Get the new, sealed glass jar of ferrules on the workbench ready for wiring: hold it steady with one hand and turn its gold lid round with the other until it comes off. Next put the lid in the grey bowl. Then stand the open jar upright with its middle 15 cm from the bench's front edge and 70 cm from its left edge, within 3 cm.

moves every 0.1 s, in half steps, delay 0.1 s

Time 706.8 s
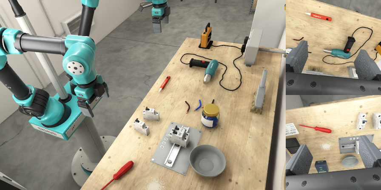C542 R437633391499600500541500591094 L504625517500600500541500591094

hold
L502504493497496503500
L506510485494490508500
L511518473490484513500
L515526462484476518500
L521534449479470525500
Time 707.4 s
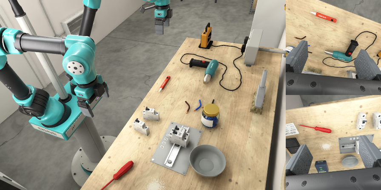C542 R437633391499600500541500591094 L506627512493600494532508594094

L526538440474464529500
L528542433473460530500
L529540432471458531500
L531542431471458534500
L532542432471458534500
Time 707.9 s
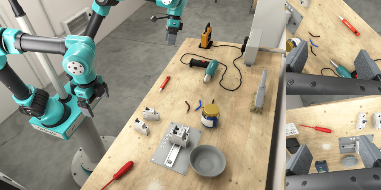C542 R437633391499600500541500591094 L513638495474589464491535593094

L534540431471458531500
L532538432471458531500
L533540434471458531500
L533538434471458531500
L535538432470458533500
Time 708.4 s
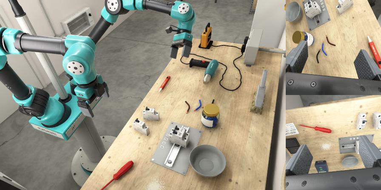C542 R437633391499600500541500591094 L522649476470566431445547569094

L536538434471458531500
L539540434473458533500
L539540434471458534500
L539540434470456533500
L537538438471456531500
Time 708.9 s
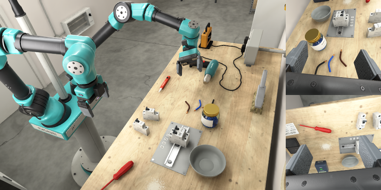C542 R437633391499600500541500591094 L532660458486537408411537528094

L539542437471456531500
L540540439471458531500
L537536444474462529500
L532532453479466525500
L525526464484474518500
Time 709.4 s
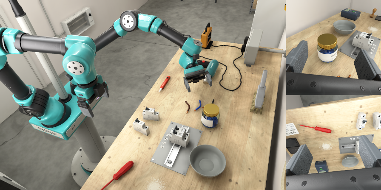C542 R437633391499600500541500591094 L542670441516513402402511485094

L518518475487482513500
L509510485492488509500
L503504495
hold
hold
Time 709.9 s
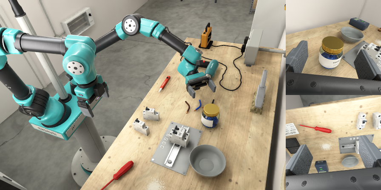C542 R437633391499600500541500591094 L546674436527507404404500473094

L499502498
L500514490
L502532480
L506550469
L508560460
L509562451
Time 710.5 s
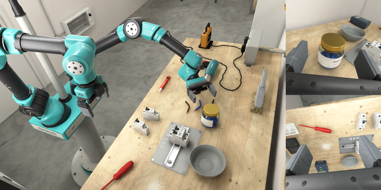C542 R437633391499600500541500591094 L547680432527507404404500473094

L511554447
L512540449
L512526451
L511514463
L508506472
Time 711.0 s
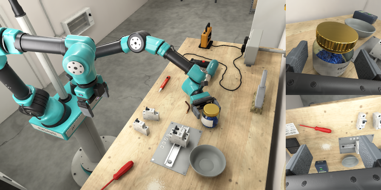C542 R437633391499600500541500591094 L550693419527507404404500473094

L504500486
hold
hold
L498502501500500500460
L500500500500500500460
